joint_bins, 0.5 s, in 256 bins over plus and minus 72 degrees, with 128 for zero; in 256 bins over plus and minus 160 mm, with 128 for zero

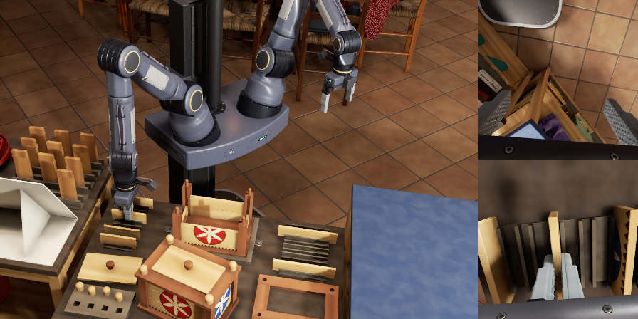R joints 69 26 -4 127 -29 9 95, 149 -471 33, 0 0 -100, 66 -75 0, 7. L joints -6 1 -1 120 -22 63 16, 332 239 282, 0 0 -100, 0 100 0, 110. Torso joints 477. Base. Camera 1396 -1118 1350, -59 52 -62, 63 77 4

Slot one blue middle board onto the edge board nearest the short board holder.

130 104 144 134 132 149 109 0 128 128 128 128 128 128 128 255 128 128 128 128
